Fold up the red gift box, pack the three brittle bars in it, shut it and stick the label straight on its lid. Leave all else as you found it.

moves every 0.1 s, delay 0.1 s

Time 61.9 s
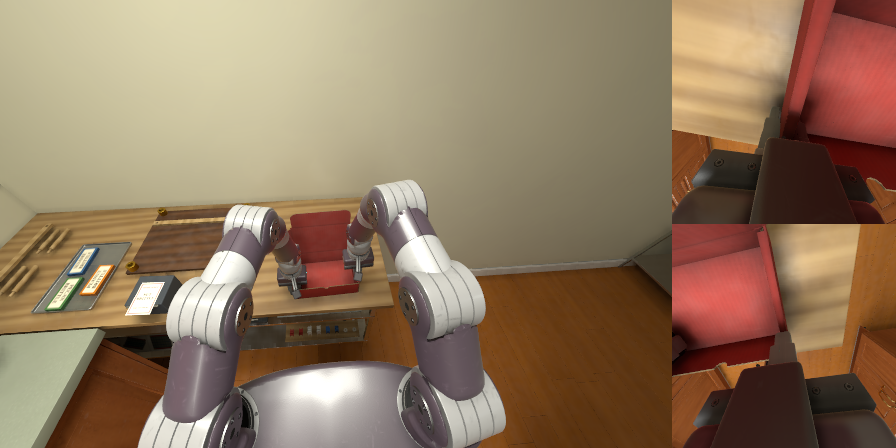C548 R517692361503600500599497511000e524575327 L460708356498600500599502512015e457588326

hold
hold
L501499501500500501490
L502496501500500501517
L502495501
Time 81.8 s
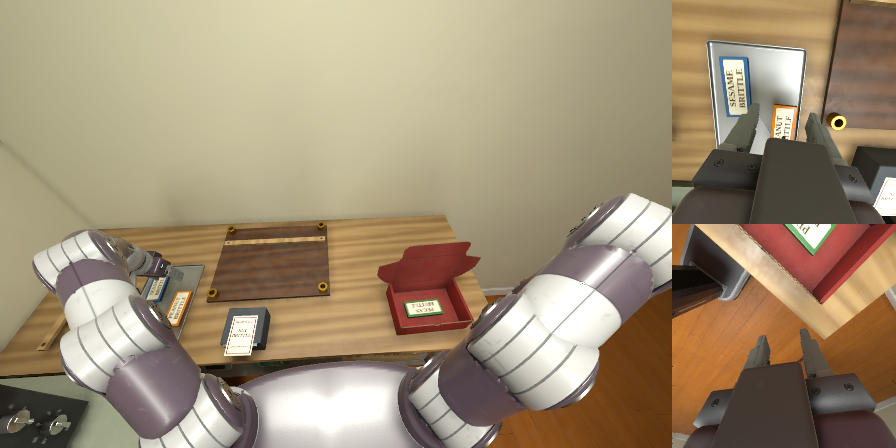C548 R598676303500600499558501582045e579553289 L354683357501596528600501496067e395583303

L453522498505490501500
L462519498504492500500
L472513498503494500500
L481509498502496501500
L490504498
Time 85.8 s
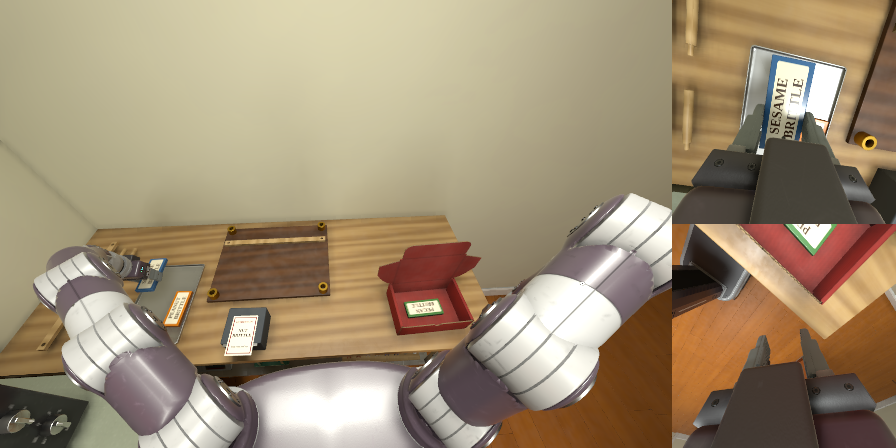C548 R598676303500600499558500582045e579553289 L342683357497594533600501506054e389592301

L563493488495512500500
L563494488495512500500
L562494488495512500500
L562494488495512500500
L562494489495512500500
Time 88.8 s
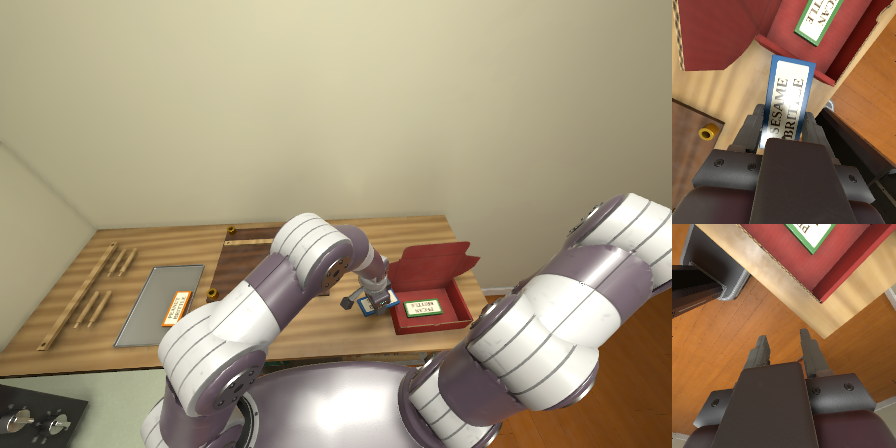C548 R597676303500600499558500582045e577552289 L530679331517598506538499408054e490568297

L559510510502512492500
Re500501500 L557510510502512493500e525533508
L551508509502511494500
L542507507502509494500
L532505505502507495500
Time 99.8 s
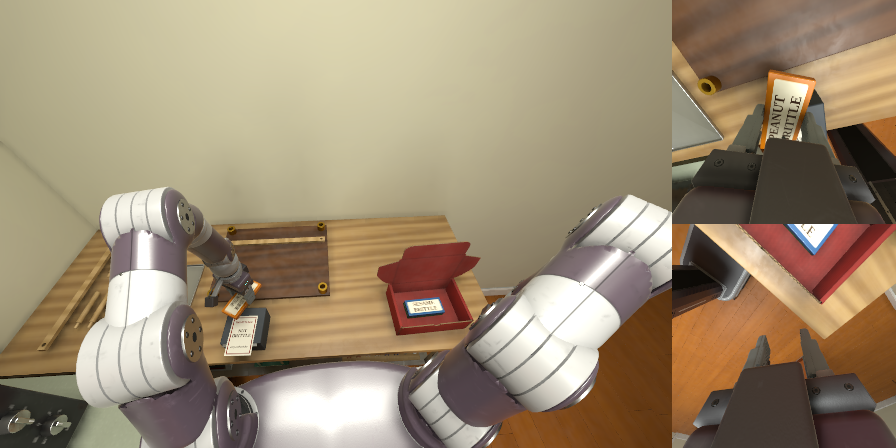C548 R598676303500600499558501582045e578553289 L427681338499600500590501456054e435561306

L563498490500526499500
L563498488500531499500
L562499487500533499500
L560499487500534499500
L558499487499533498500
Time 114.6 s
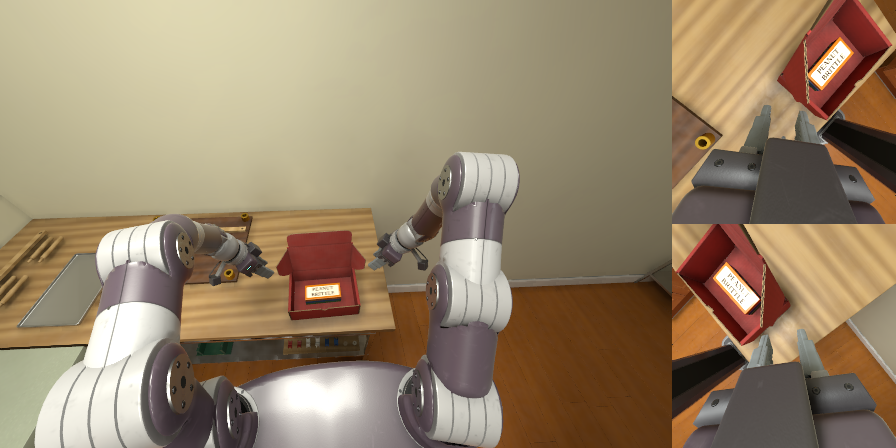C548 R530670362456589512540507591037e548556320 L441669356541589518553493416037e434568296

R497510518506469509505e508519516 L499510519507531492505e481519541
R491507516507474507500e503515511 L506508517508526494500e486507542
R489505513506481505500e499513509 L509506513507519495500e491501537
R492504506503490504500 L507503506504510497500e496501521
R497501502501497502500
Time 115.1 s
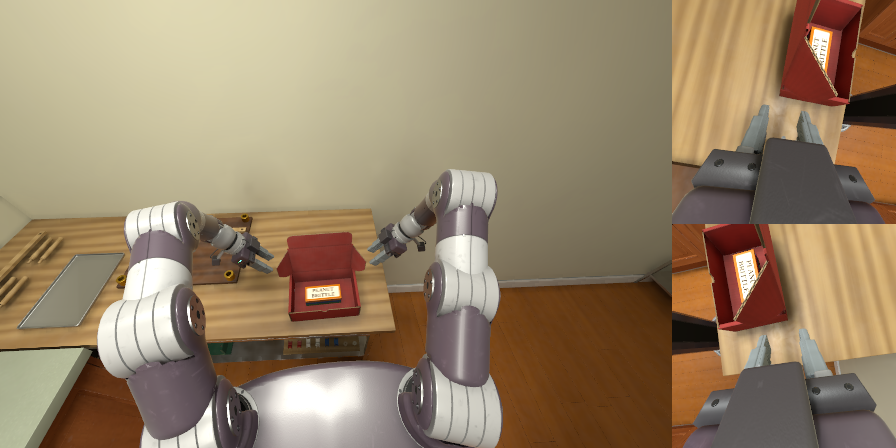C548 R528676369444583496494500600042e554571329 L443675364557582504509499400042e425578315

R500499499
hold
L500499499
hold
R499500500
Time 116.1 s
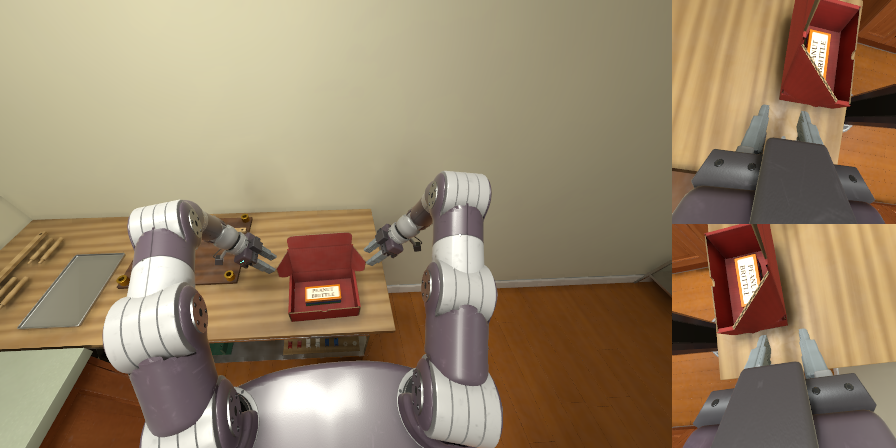C548 R524677369443582496493500600042e552573331 L445675364557582504508500400042e426577316

R467498489 L530499495
R474499493 L529499495500500500500
R483499497500500501494 L524499496500500499503
R488499500 L519499499
R491499501500501500491 L514499501500500500491
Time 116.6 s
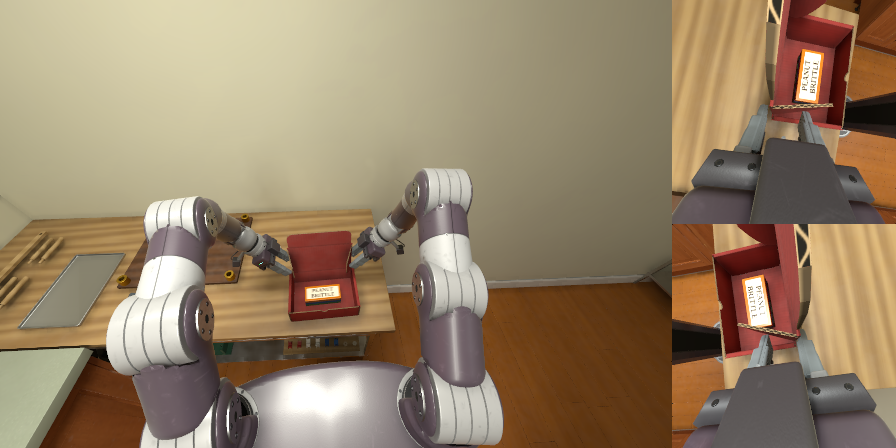C548 R511677366443582495492500600037e543571331 L459675362557582505508500400045e434575316

R492499502 L511499502
R493499502500500500490 L509499501500500500492
R494499503 L508499502
R494499503500500501491 L508501503500500501490
R495499503 L507502504
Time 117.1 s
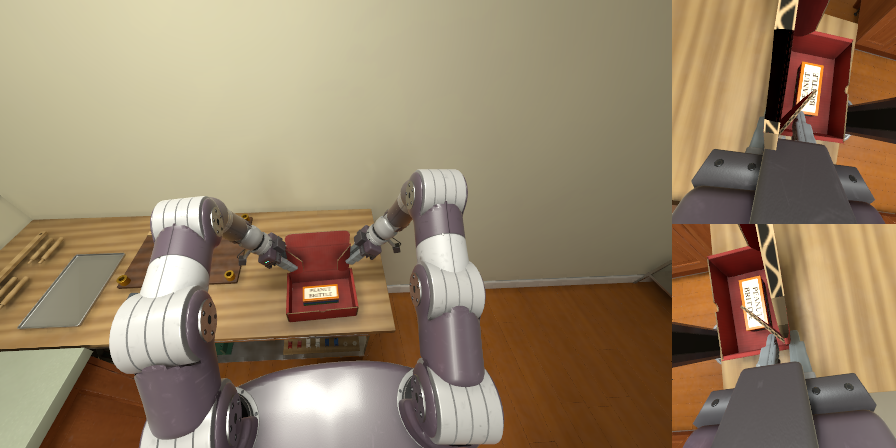C548 R509677368443582496493500600012e541571331 L463674364559581506509501400021e436575317

R495499502501499500497 L506504503499501503490
R495499501501499500500 L505503502
R495499499500500500497 L505503501498500504496
R496499498 L505503500
R496499499501500500500 L504504498
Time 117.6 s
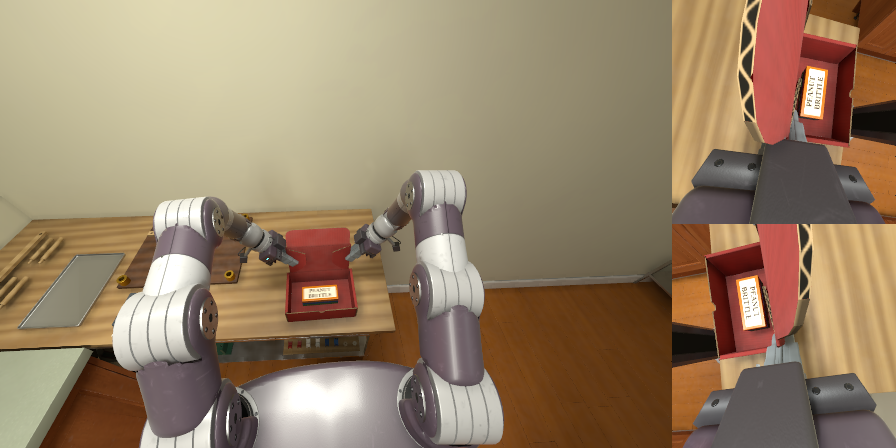C548 R509677369443582495493501600005e541572331 L463674367560580506508501400010e436576318

R495499499502500501503
L504504497499500504497
hold
R496499499500500500500
hold
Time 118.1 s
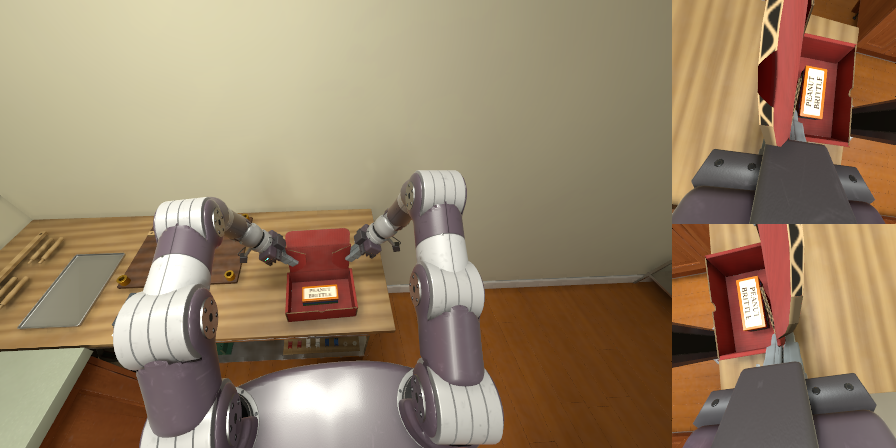C548 R509677369443582496493500600006e542572331 L463674367560580506508501400009e436576318

hold
R500499499 L500499499500500500500
hold
hold
hold
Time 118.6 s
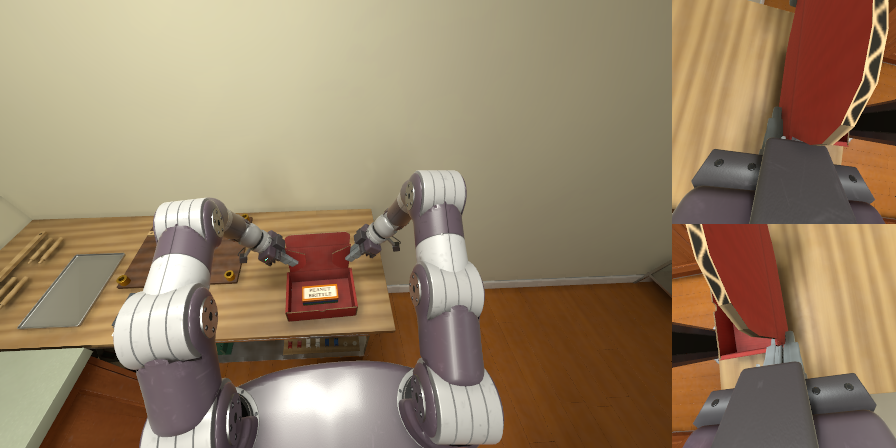C548 R509677369443582495492501600006e542572331 L463674366561579505507501400008e435577318

hold
R501499495 L498501495500499504500
R503499492500500500528 L494503491499499506525
R506499493 L490503491499499505500
R509498498500500500523 L486501495500499503527
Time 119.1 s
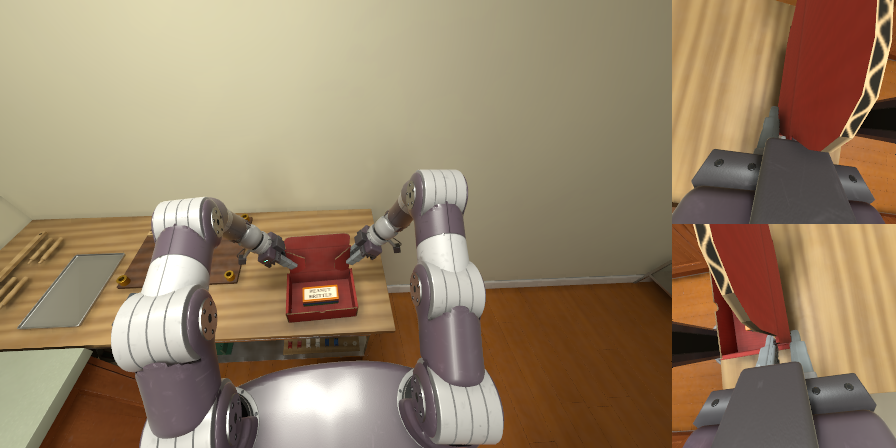C548 R509677367443582495492500600034e542571331 L462675364558581505508500400031e436576317

R516497501 L478499499
R524493504500501499504 L471501503500500501506
R528479506502503496500 L467509515
R526464508505506492507 L471518529501500500507
R515451508507508489500 L483527542505500500500
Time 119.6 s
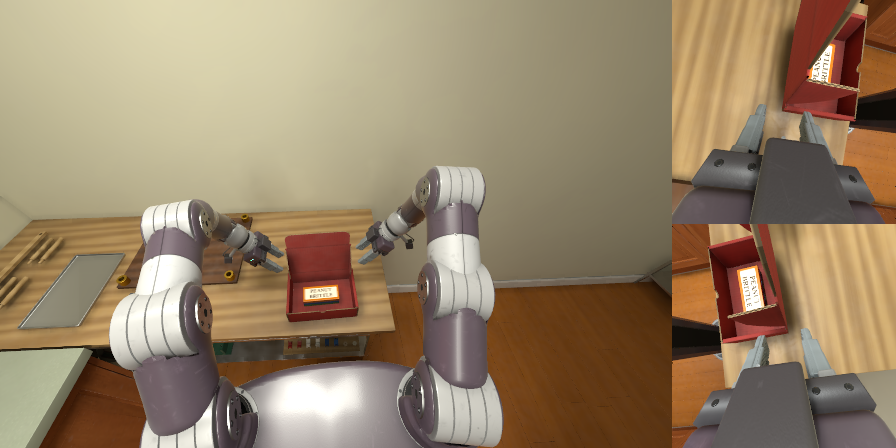C548 R520671369445584499495499600055e547569329 L448678368557582505508501400057e429579318

R504444508508510486507 L499532546507500501503
R497441508508511485500 L523532534503499501500
R492442509508512485507 L544530518497499500500
R481449513507513488500 L555527506496499500500
R469458519506515491507 L556524500498499500500
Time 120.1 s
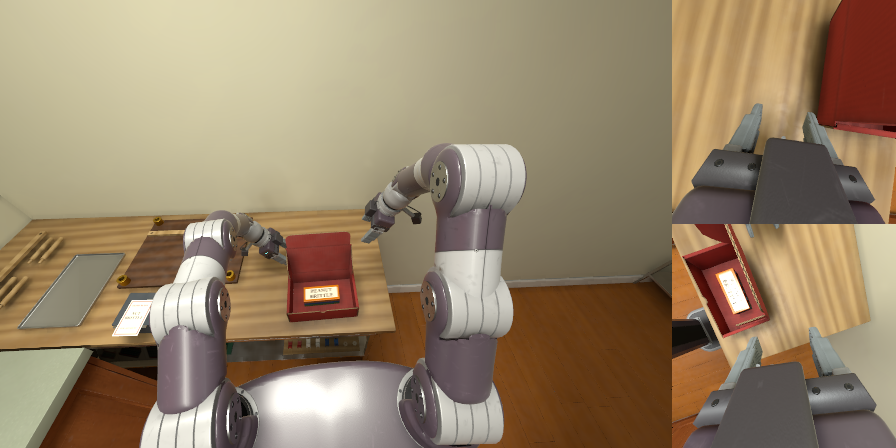C548 R520643375469593519512484598069e541547310 L457694385557582506508502400060e432601328

R458468522505516493500 L549518496
R451475521504516494507 L539513493500500500500
R448484510504515496500 L527508493
R449492499504515496506 L518504493
R456498492503513497500 L509501495
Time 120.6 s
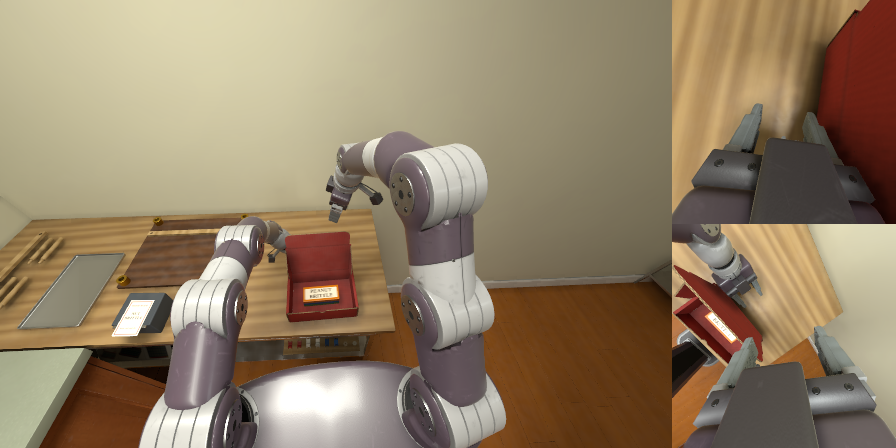C548 R497630384488594533535473590089e527546305 L477702383557582505508500400060e445606329

R465501490502511498505
R475501491502507499500 L501499499
R484501494502505499500
R493500497
R498500498
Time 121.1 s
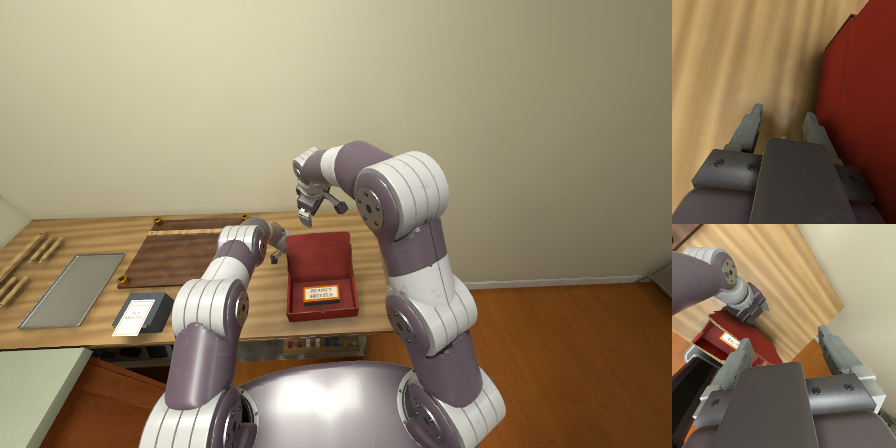C548 R483631381497593537547468582094e516548304 L479702382557582505508500400060e447606329

hold
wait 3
R502499498
hold
hold
hold
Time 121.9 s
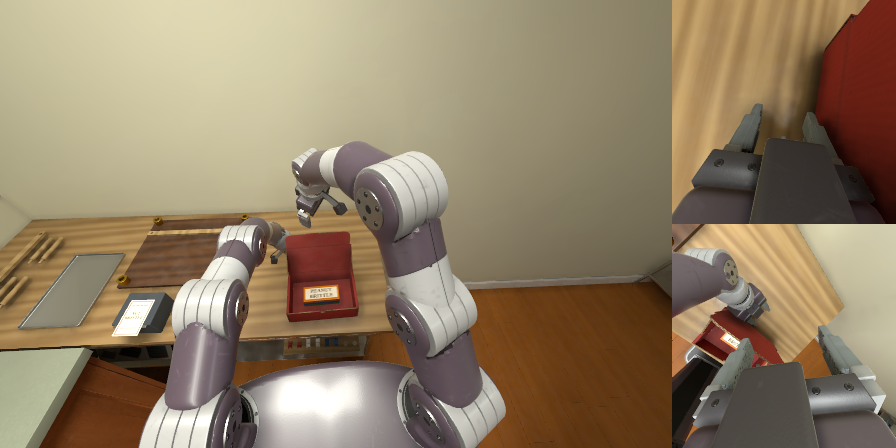C548 R483631381497593537547468582094e516548304 L479702382557582505508500400060e447606329

R502507496
R503514494
R503516494
R501512495
R500506496
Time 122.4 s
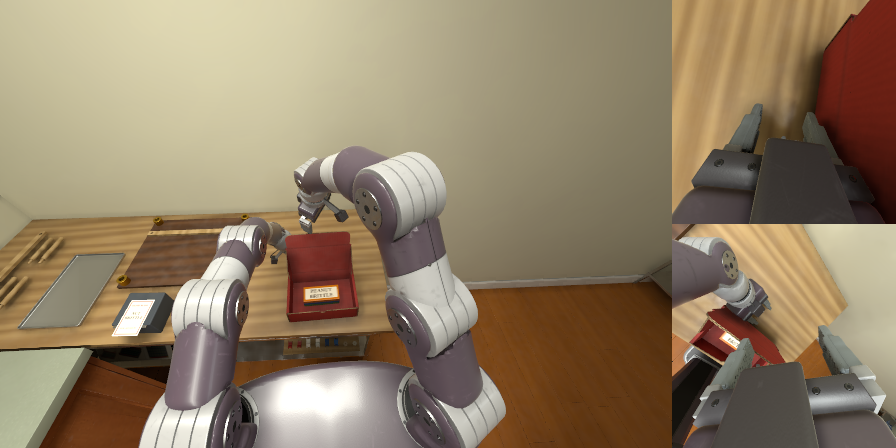C548 R483636379497593537547468582094e516548304 L479702382557582505508500400060e447606329

hold
hold
hold
R501502499500501500500
R501503500
R500504499
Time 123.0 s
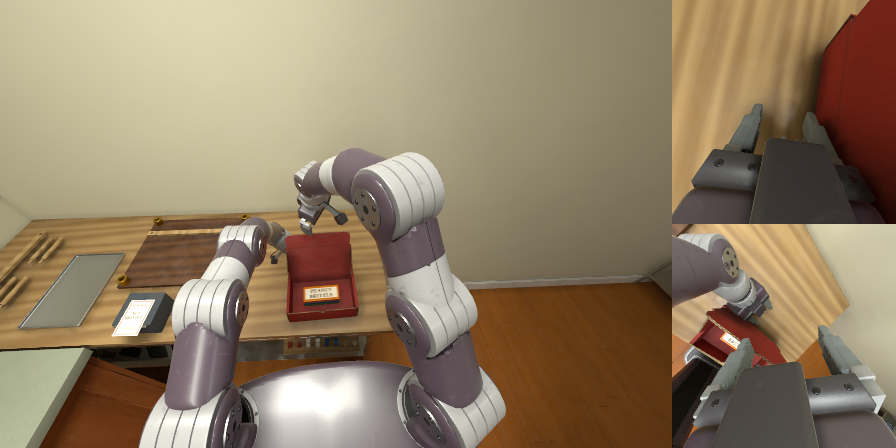C548 R483637379497593537548468582093e515549304 L479702382557582505508501400060e447606329

hold
hold
R500503500
R500503499
R501504493
R502506486
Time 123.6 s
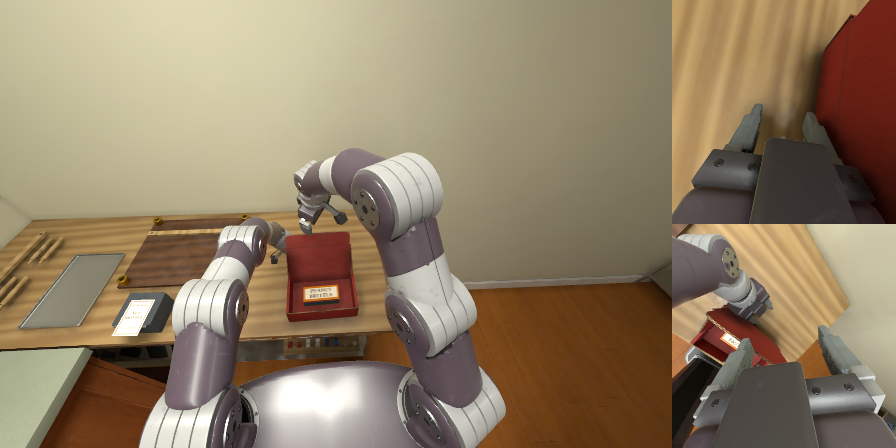C548 R483637379497593537548469582093e515549305 L479702382557582505508501400060e446606330

R502511478499500499500
R502516473497500499500
R503523470496500499500
R503527469496500499500
R502530469497501498500
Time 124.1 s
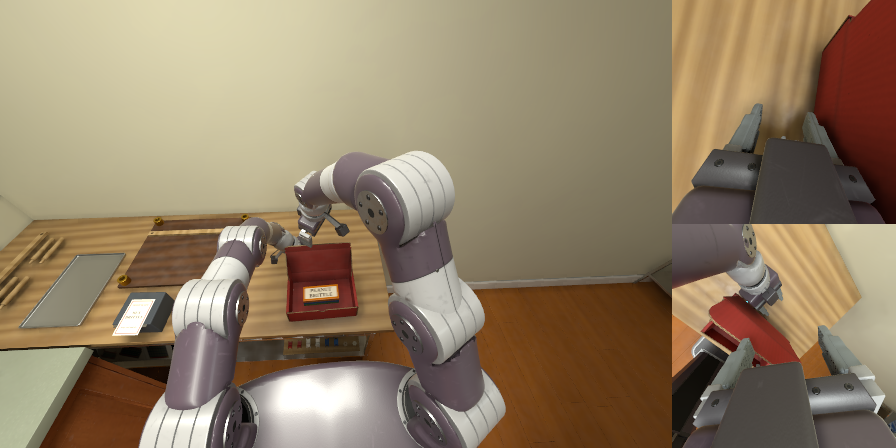C548 R484641368497594533547473584093e515546302 L479702383557582505508501400060e446607331

R502527470498500499500 L500499499
R502527470498500499500 L503498494
R502527470497500499500 L505498489500500500500
R502530474497499499500 L504498491
R501533478497497499500
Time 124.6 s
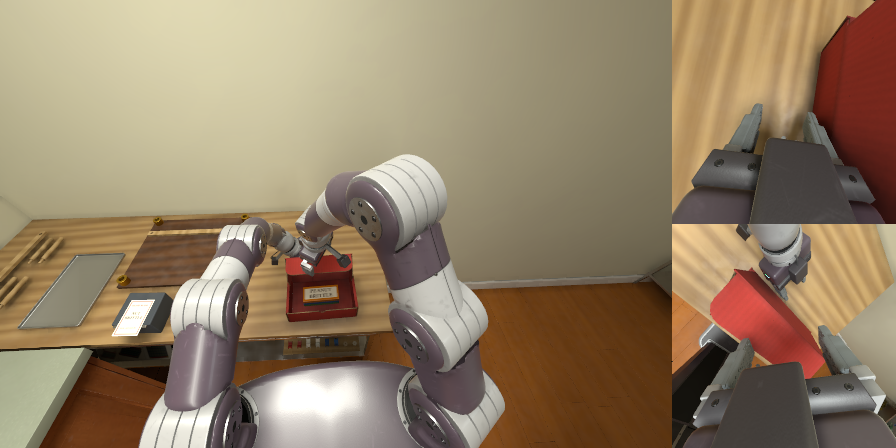C548 R485655352498596527547477585094e513546299 L480702381557582505508501400060e447605329

R498536484496490497500
R494537489496481495497 L500500500
R491537493498474494500
R490536497499472493483
R490531500500475494500
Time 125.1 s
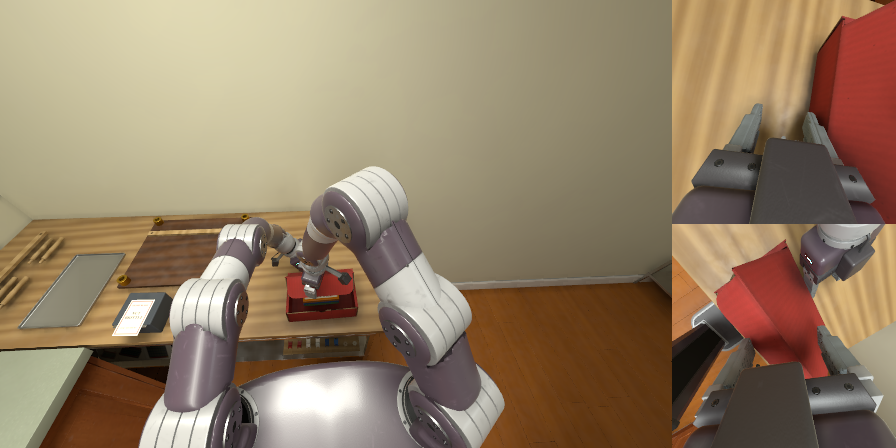C548 R483673344498598520524481595091e505555306 L480702380557582505508500400060e447604329

R493525502500479496500
R496514501500488498500
hold
R499501500
hold
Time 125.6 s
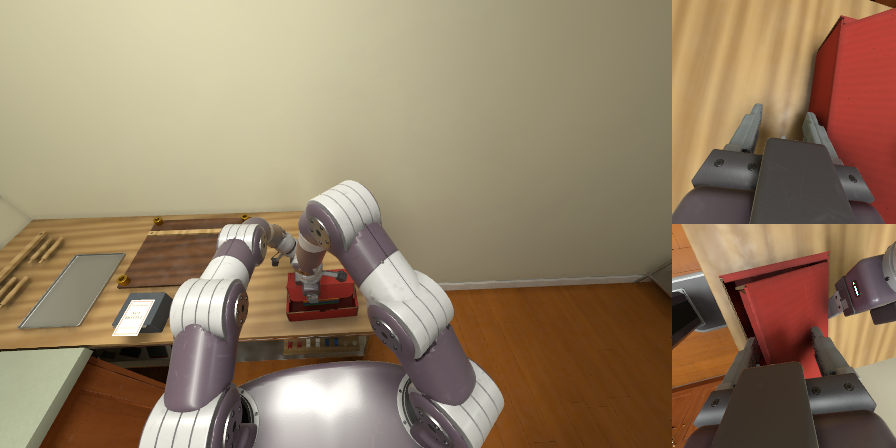C548 R480684344500598518493482598074e500564310 L480702380557582505508500400059e447604329

hold
R501503499502500501500
R501507497502500501497
R501511496500501501509
R501512496498501500497
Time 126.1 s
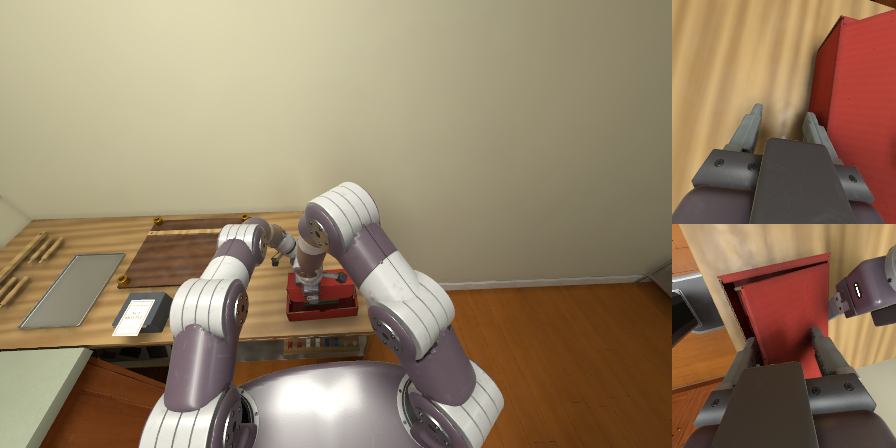C548 R480685345499598520492480598073e499565310 L480702380557582505508500400059e447604329

R501512497497501500500
R502512496496501500500
R502510494493501500500
R503511491489500499512
R503512489486500499500
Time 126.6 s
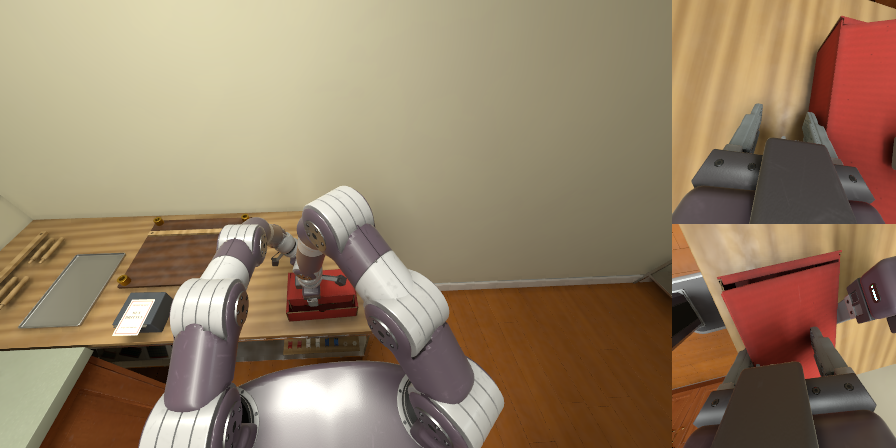C548 R480689344499599517493483598073e498568313 L480702380557582505508501400059e447605330

R503514488484501499519
R502509492485501499500
R501505495488501499500 L499497499
R501503496492500500500 L489492499
R501500497 L477487500
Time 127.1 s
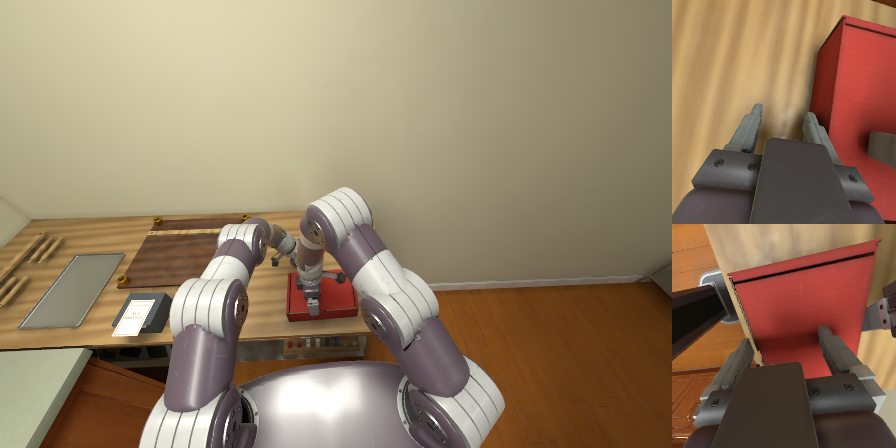C548 R480693340501600496493504600094e498573317 L480702379557582505508500400060e447604328

R502490498501502500500 L462481502
R507479501506504500500e503493496 L452476502e472483500
R521472512508512501500e519474494 L448470497499499503500
R537474522507520502490 L450467490498497506500
R549481529505525502500 L453463485497496509500
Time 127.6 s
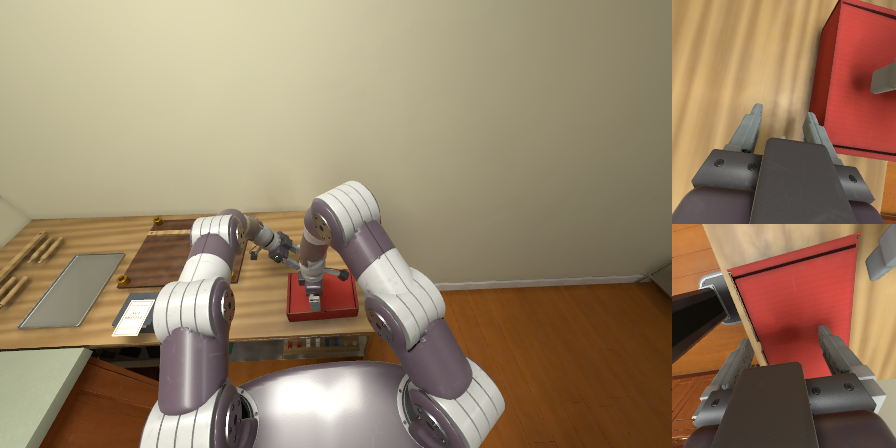C548 R484687342500600500500500600094e503566315 L461692380556583505509500400060e437596327

R553488533503527502481 L455463482497495510497
R554491534502529502500 L453464480497495511500
R554491534502529502489 L452466479497495511500
R554490534502529502500 L449471478496495511500
R554490534503528502489 L446477477496495512500
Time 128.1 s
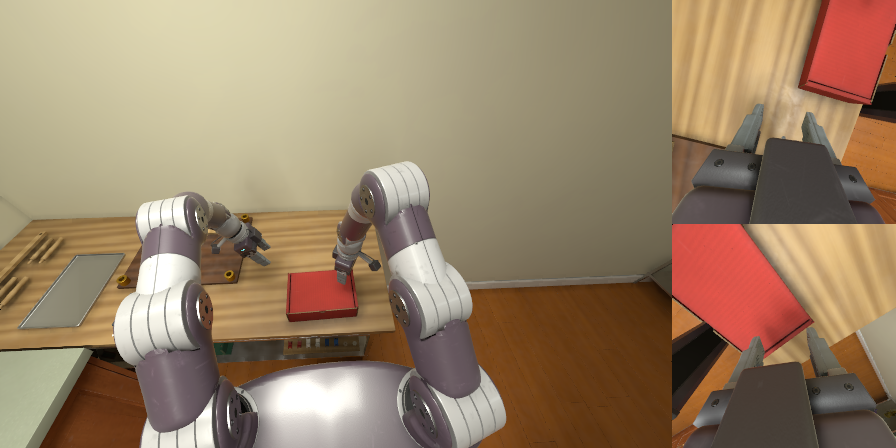C548 R509680358497600507546495589062e521562321 L435674372541591507518499402057e427575318

R553490533503528502500 L445483477497495512500
R551491532502528502490 L444486477497495511497
R546492529502525501500 L443487477496495511500
R540493525502521501493 L443487478496495512500
R532494520502517501500 L444487478497495512500
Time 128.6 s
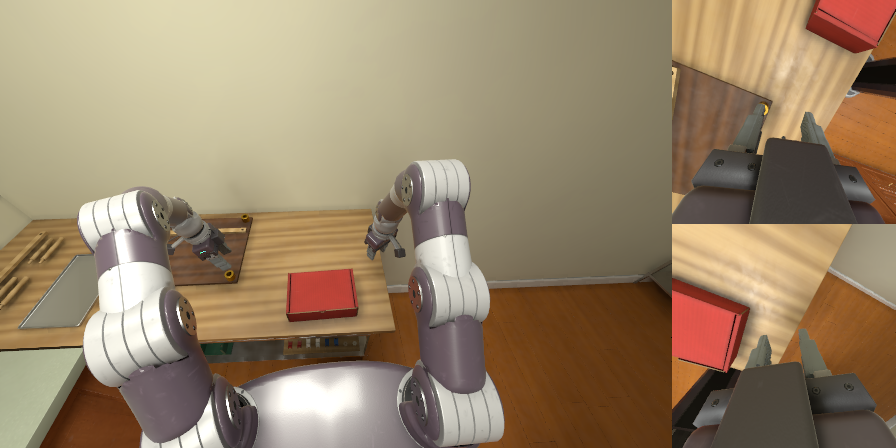C548 R535676375498599511582495557041e538563325 L406665361522597504528498404054e419567309

R524495515502513501495 L445488478497495511500
R514496507501507500500 L451489480498496510500
R505498502 L459491483498496509496
L468492488498497507500
L477494491498498505500
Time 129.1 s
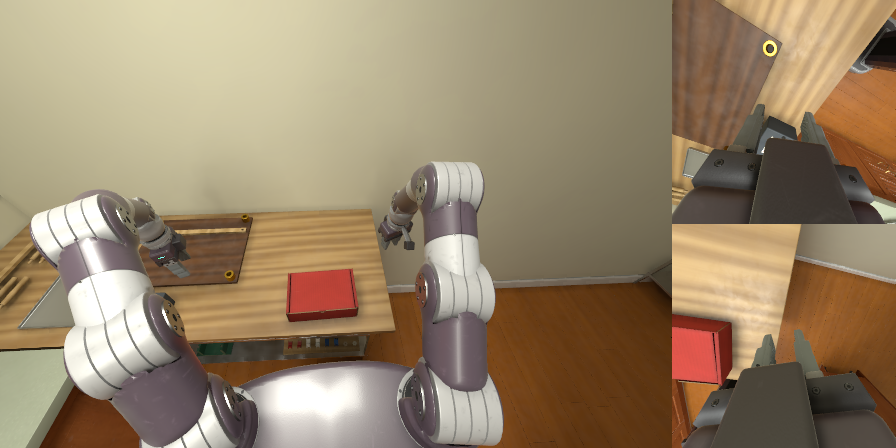C548 R545674381499599513591496541029e544565327 L380659351505600502536500407052e412564303

L488496495
hold
hold
hold
hold
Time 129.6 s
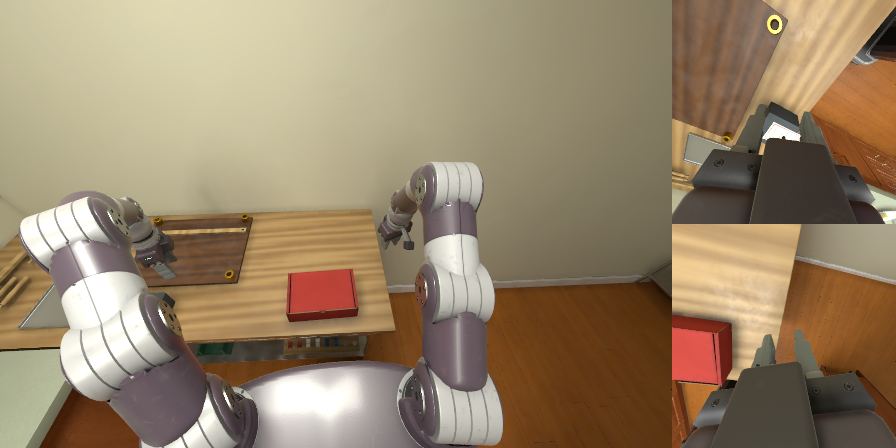C548 R545674381499599513591495541029e544565327 L374658349500600500538500407050e410564302

hold
B498503500
B491512500
B482524500
B473536499
